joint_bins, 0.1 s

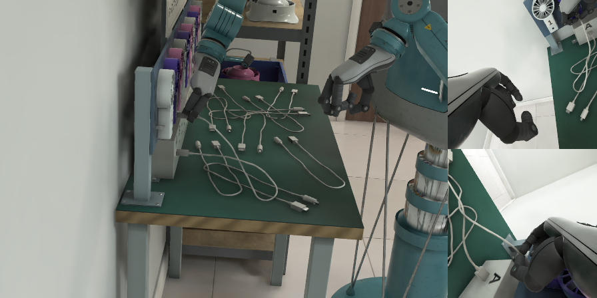R joints 103 28 -122 81 72 -22 3, 632 -132 132, 32 -18 -93, 50 87 0, 0, tips 19 36 105, 19 53 107, 7 44 71. L joints 51 31 -46 132 27 -111 59, 445 139 211, 0 0 -100, -100 0 0, 13, tips 18 -27 106, 17 -67 107, 6 -43 75. Torso joints 291. Base. Camera 1181 1011 605, -45 -80 -39, -88 46 6

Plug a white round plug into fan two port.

128 128 128 129 126 127 131 11 127 126 129 127 132 128 128 128 128 128 128 128 128 128 128 128 36 128 128 128 128 128 128 128 128 128 128 128 128 128
